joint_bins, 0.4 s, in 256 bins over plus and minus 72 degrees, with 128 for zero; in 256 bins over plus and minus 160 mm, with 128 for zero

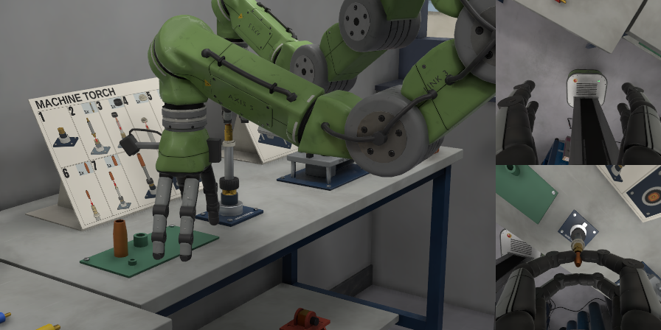R joints 43 28 16 73 112 157 142, 456 -547 1007, 0 0 -100, 29 -96 0, 4, tips 18 -10 131, 18 10 131, -18 5 128, -18 -5 129. L joints -18 -43 78 76 123 145 -129, 376 100 987, 0 0 -100, 0 -100 0, 126, tips 18 74 147, 18 -74 147, -18 -74 147, -18 74 147. Torso joints 817. Base. Camera 64 1147 1363, 20 -95 -25, -98 -21 -1

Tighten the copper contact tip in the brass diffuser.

128 128 129 127 126 130 127 18 128 116 135 128 146 140 128 143 137 128 113 137 128 128 128 128 128 128 128 255 128 128 128 128 128 128 128 128 128 128 128 128 128 128 128 128
